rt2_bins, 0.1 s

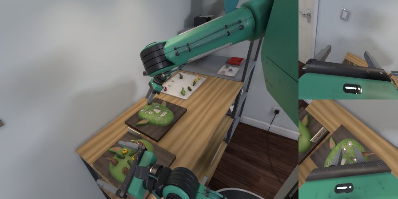R 579 -442 135, 54 22 -81, 37 -93 0, 40. L 576 93 284, 95 -30 -7, -27 -93 23, 110. Base. Camera 374 339 688, 20 -80 -57, -98 -16 -13

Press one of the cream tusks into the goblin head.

0 122 107 131 128 129 118 199 128 128 128 128 128 128 0 128 128 128
